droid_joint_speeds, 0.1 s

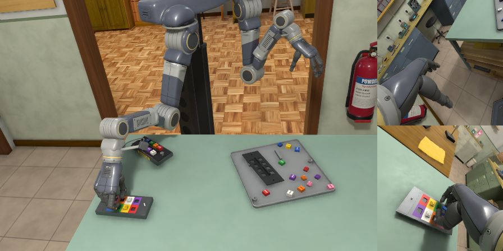R joints 87 33 -12 79 15 -75 -13, 230 -712 37, 0 0 -100, 49 -87 0, 10, tips 18 29 106, 18 65 108, 6 43 74, -10 40 66, -22 40 58. L joints -23 12 26 138 -3 -111 -6, 371 200 138, 0 0 -100, -100 0 0, 96, tips 15 12 123, 21 -106 124, 4 -106 125, -13 -107 122, -28 -104 102. Torso joints 558. Base. Camera 940 -1014 775, -62 56 -55, 72 68 -12

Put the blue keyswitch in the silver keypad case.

[-0.03, -0.34, -0.09, 0.77, 0.35, -0.51, -0.45, 0.90, 0.000, 0.000, 0.000, 0.000, 0.000, 0.000, 0.000, 0.000, 0.000, 0.000, 0.000, 0.000, 0.000, 0.000, 0.000, 0.00, 0.00, 0.00, 0.00, 0.00, 0.00, 0.00, 0.00, 0.000, 0.000, 0.000, 0.000, 0.000, 0.000, 0.000, 0.000, 0.000, 0.000, 0.000, 0.000, 0.000, 0.000, 0.000, -0.001, 0.000, 0.000, 0.00]
